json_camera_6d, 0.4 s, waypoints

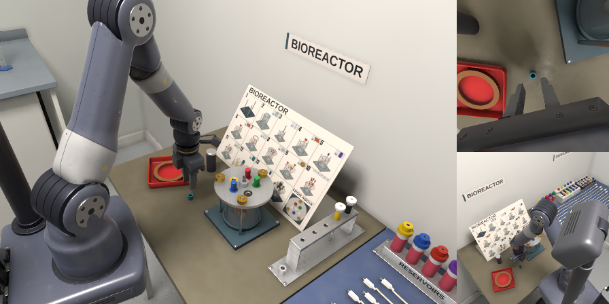R -119 91 1034, -3 80 60, 56 51 -65, 31. Base. Camera 772, 2 -80 -60
{"arm": {"position": [-0.119, 0.091, 1.034], "rotation": [0.827, -0.318, 0.464, 0.561, 0.507, -0.654], "gripper": 0.031}, "base": [0.000, 0.000, 0.000]}

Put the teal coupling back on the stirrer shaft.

{"arm": {"position": [-0.118, 0.096, 1.038], "rotation": [0.823, -0.321, 0.469, 0.567, 0.507, -0.649], "gripper": 0.031}, "base": [0.000, 0.000, 0.000]}
